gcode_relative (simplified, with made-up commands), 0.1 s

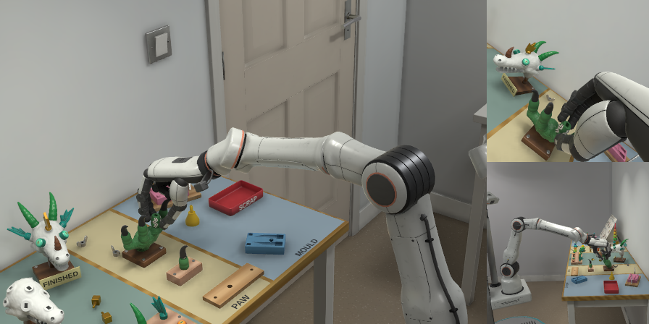R 723 -270 911, 34 3 -94, 92 -22 33, 19, tips 21 41 177, 34 82 178, 9 80 179, -14 57 94, -31 55 85. Camera 111 1060 1810, 25 -85 -47, -96 -26 -4

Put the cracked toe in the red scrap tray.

G91 G1 X0.0 Y0.0 Z0.0 A0.0 B0.0 C0.0 S15.5
M100 (index) 0.0 -1.6 0.1
M100 (middle) 0.0 1.9 -0.4
